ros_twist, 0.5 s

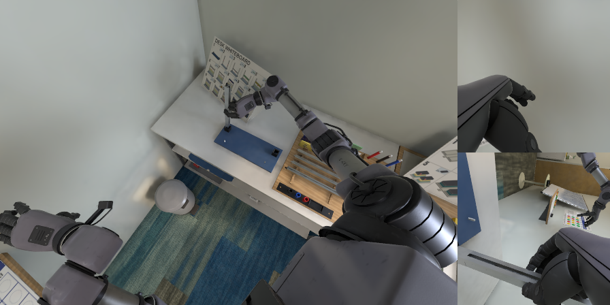R 571 -405 204, 84 25 -48, -29 96 -1, 13, tips 15 32 124, 22 61 126, 5 61 125, -12 43 55, -28 40 51. L 560 273 397, 65 28 -71, -56 -45 -69, 96, tips 15 12 123, 26 -105 124, 5 -106 125, -16 -106 122, -40 -102 103. Base. Camera 202 -41 869, 29 -28 -92, -70 -71 0

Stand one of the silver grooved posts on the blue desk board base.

right_twist: {linear: {x: -0.001, y: 0.000, z: -0.023}, angular: {x: 0.00, y: 0.00, z: 0.01}}
right_gripper: {position: 0.000}
right_thumb: {thumb_x: 0.000, thumb_y: 0.000, thumb_z: 0.000}
right_index: {index_x: 0.000, index_y: 0.000, index_z: 0.000}
right_middle: {middle_x: 0.000, middle_y: 0.000, middle_z: 0.000}
right_ring: {ring_x: 0.000, ring_y: 0.000, ring_z: 0.000}
right_little: {little_x: 0.000, little_y: 0.000, little_z: 0.000}
left_twist: {linear: {x: 0.000, y: 0.000, z: 0.000}, angular: {x: 0.00, y: 0.00, z: 0.00}}
left_gripper: {position: 0.096}
left_thumb: {thumb_x: 0.000, thumb_y: 0.000, thumb_z: 0.000}
left_index: {index_x: 0.000, index_y: 0.000, index_z: 0.000}
left_middle: {middle_x: 0.000, middle_y: 0.000, middle_z: 0.000}
left_ring: {ring_x: 0.000, ring_y: 0.000, ring_z: 0.000}
left_little: {little_x: 0.000, little_y: 0.000, little_z: 0.000}
cmd_vel: {linear: {x: 0.000, y: 0.000}, angular: {z: 0.000}}
